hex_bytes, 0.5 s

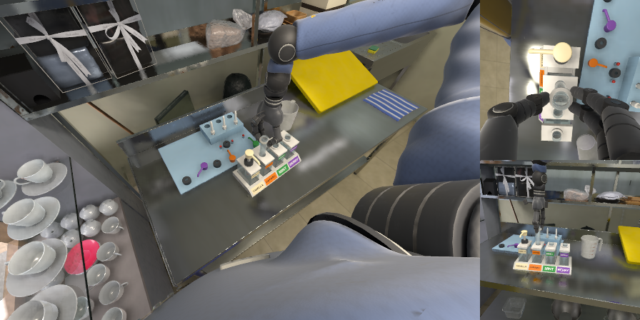R 103 568 530, -4 100 -2, -61 -1 79, 33, tips 0 -29 176, 15 27 178, -15 26 178. Head -24 53. Camera 807, 0 80 59, 100 0 0

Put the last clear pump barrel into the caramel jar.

7CD7F9AF2800800801E13800800800800800800800800800800800
